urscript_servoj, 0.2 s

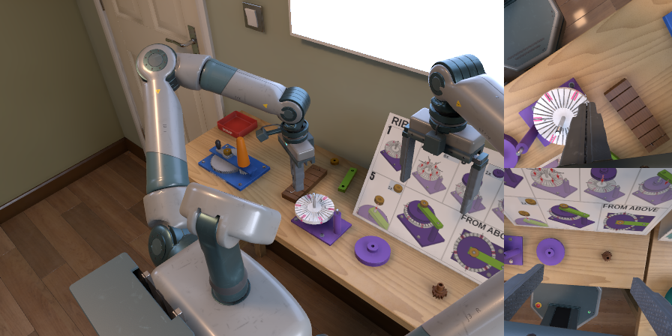R joints 134 26 -98 94 -50 99 -111, 509 -101 275, 0 0 -100, 0 -100 0, 128. L joints -33 136 47 125 -58 73 41, 456 254 105, 1 0 -100, 34 94 1, 0. Torso joints 477. Camera -167 -434 944, 44 64 -63, 76 -64 -11
servoj([2.3312, 0.4572, -1.7074, 1.6484, -0.8776, 1.7267, -1.9424]) # right
rq_move(0) # right
servoj([-0.5791, 2.3651, 0.8187, 2.1847, -1.0067, 1.2663, 0.7100]) # left
rq_move(255) # left
set_torso([0.477])

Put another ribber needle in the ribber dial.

servoj([2.3311, 0.4563, -1.7074, 1.6470, -0.8779, 1.7269, -1.9430]) # right
servoj([-0.5833, 2.4352, 0.8435, 2.2558, -0.9831, 1.1869, 1.1090]) # left
